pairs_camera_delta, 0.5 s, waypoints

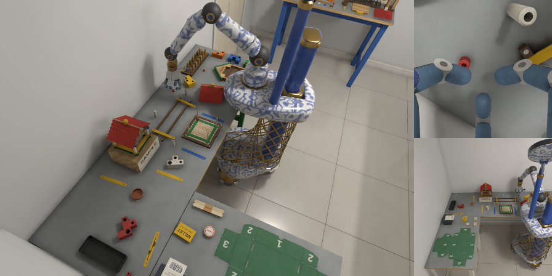R -208 -320 1645, -2 61 79, -13 79 -61, 28, tips 0 -22 133, 19 11 133, -19 11 132. Base. Camera 1183, 3 -60 -80

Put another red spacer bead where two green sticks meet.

position x=-15 y=-14 z=+18 rotation rx=+0.3 ry=+0.1 rz=+0.8 grip=-1 thumb thumb_x=+0 thumb_y=+1 thumb_z=+0 index index_x=+0 index_y=-1 index_z=+0 middle middle_x=+1 middle_y=+0 middle_z=+0 | base forward=+0 left=+0 turn_left=+0.0
